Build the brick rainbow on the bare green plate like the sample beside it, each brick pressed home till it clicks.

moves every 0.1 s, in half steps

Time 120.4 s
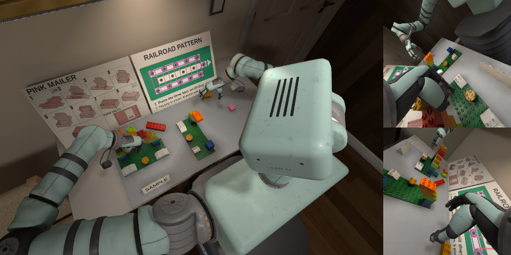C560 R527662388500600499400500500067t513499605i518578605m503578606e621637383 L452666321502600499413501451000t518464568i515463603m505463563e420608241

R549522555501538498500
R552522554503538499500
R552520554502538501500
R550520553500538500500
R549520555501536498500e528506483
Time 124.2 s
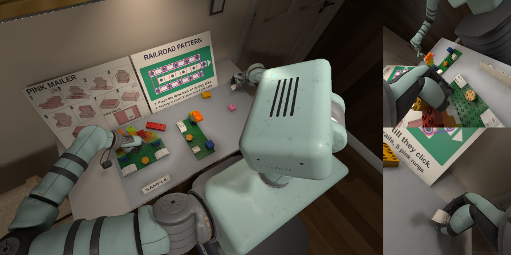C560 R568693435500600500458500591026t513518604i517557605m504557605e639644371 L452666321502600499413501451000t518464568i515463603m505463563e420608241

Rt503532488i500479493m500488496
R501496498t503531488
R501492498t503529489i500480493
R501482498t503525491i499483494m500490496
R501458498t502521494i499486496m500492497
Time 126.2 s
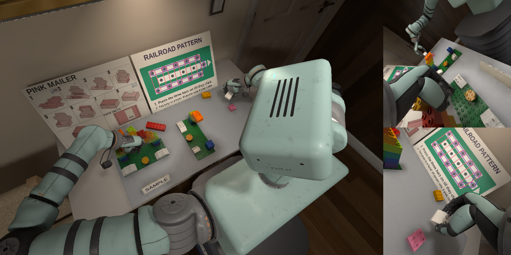C560 R553675405501600500425500567026t513517605i518556605m503556605e642635373 L452666321502600499413501451000t518464568i515463603m505463563e420609242

R452472402500462500500
R452472402499462502500
R454472403497462501500t501519496i500489497m501493498
R454472401498462499500t501520495
R452472400498462499500t502521495i500488497
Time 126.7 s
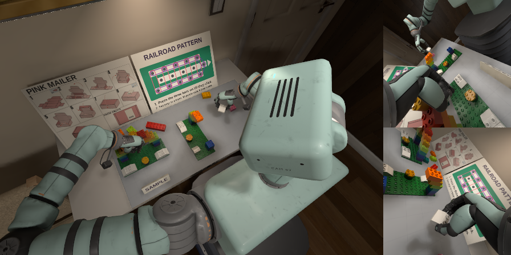C560 R540668379501600501407501537026t513517604i518556605m503556606e632637378 L452666321502600499413501451000t518464568i515463603m505463563e420609242

R452472402497462501500t502520495
R452472402497462501500t502519495e418512531
R452474402498462499500i499489496e406512528
R452478400500462500500t501517496i499489497
R454492401499462502500i499490497
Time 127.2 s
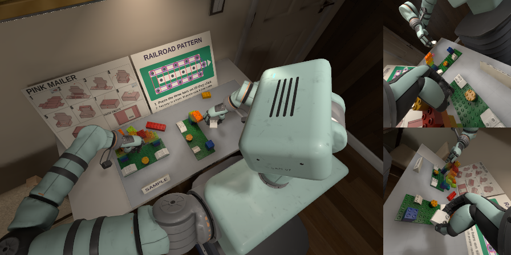C560 R525661349501600501400501498026t513517604i518556605m504556606e609638386 L452666321501600499413501451000t518464568i515463603m505463563e420608242

R455508404497462501500
R458534413498462499500
R466560427500464500500e442574467
R477582448499464502500e479590455
R487590467499464502500e507582453
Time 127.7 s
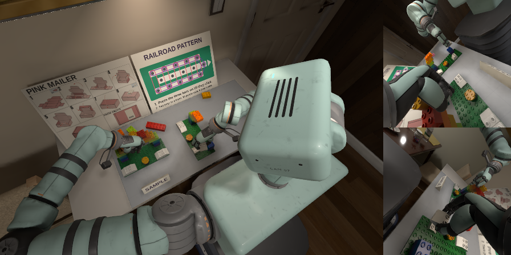C560 R515674329501600501407501464026t513517604i518556605m504556606e590653381 L451666320502600499413501451000t518464568i515463603m505463563e420608241

R496580483499472502500e519560462
R500562494499480502500e521540474
R502542501500490500500e515524482
R500522504
R501512503
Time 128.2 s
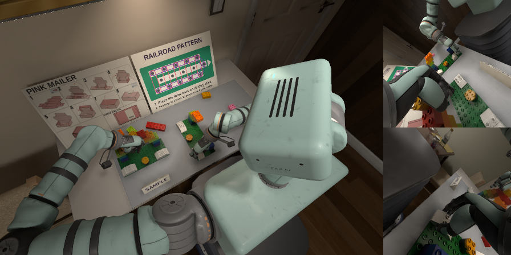C560 R514689327501600500414501449026t513517604i518556605m504556606e594663374 L452666321502600499413501451000t518464568i515463603m505463563e420608241

R501508503
hold
hold
hold
R499496502
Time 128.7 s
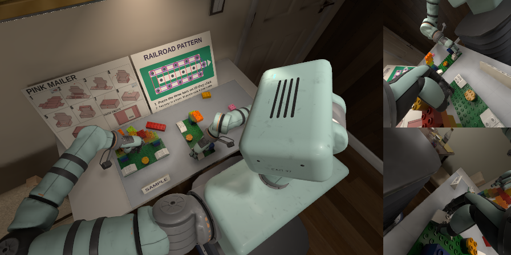C560 R514690327501600501414501449026t513517604i518556605m504556606e595664374 L452666320502600499413501451000t518464568i515463603m505463563e420609242

R499492502500500500500
R499494502
R499496504
R501498503
R503502499
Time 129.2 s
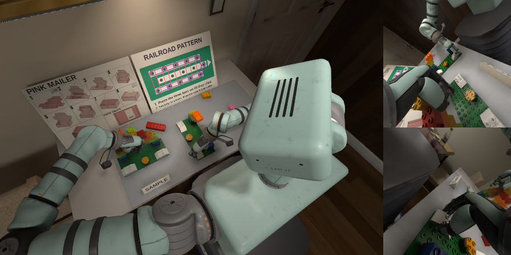C560 R513690328501600500414501449026t513517604i518556605m504556606e594663374 L452666320502600499413501451000t518464568i515463603m505463563e420608241

R503506499
R503508499
R503512499
R503516499
R503516499
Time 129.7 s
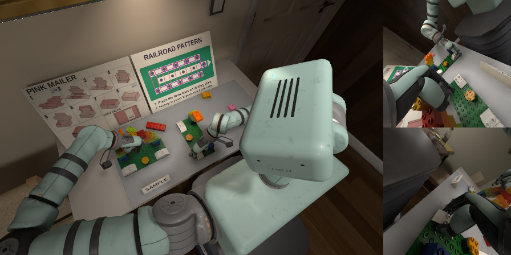C560 R513692328500600501414501449026t513517604i518556605m504556605e595664373 L452666320502600499413501451000t518464568i515463603m505463563e420608242

R503518499t502519495i500489497m500493497
Rt502522494i500487496
Rt502524493i499485495m500492497
R504516500t503528492i499483494m500491497
Rt503530491i499482494m500490497
R504514500t502523494i500486495m500492497
R503506497t501508499i500495499m500497499
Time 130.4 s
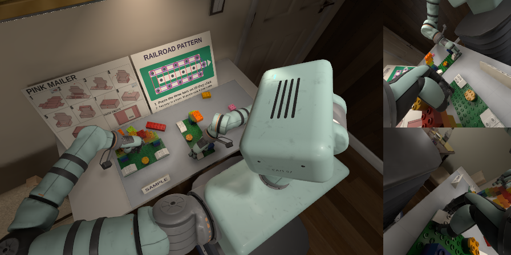C560 R513692328501600501414501450026t512517604i518555605m503555605e595664373 L452666320502600499413501451000t518464568i515463603m505463563e419609242

R503496497t500499500i500501500m500501500
R503494497t500499500i500502500m500502500
Rt500498500i500502500m500502500
R503494497t500498500i500502500m500502500
R503492497t500495500i500507500m500507500
